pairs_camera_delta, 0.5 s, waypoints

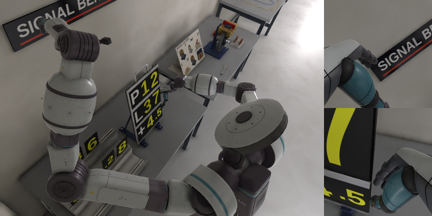R -15 -27 1797, -18 90 39, -83 -35 43, 26, tips 21 35 153, 30 81 155, 6 82 154. L -365 -219 840, -44 24 87, 53 85 3, 119, tips 21 14 152, 30 -130 154, 6 -130 154. Camera 1511, 11 -63 -77

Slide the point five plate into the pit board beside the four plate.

R: position x=-3 y=+4 z=-4 rotation rx=-0.2 ry=+0.0 rz=+0.0 grip=-1 thumb thumb_x=+0 thumb_y=+0 thumb_z=+0 index index_x=+0 index_y=+0 index_z=+0 middle middle_x=+0 middle_y=+0 middle_z=+0 | L: position x=+0 y=-1 z=+1
